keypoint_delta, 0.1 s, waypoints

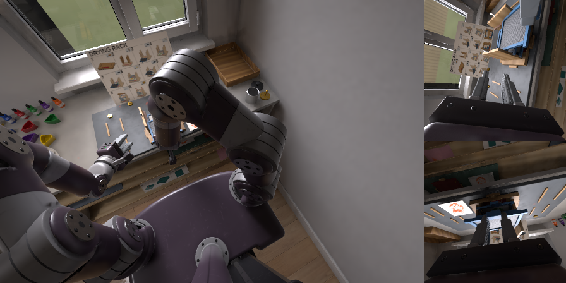R -196 629 360, -27 81 52, -90 -1 -45, 27. L -345 588 312, 3 45 89, 21 87 -44, 30. Base. Camera 786, 0 88 47, 100 0 0

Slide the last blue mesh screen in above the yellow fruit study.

R486506530488496500505496509 L500500500 B500500500
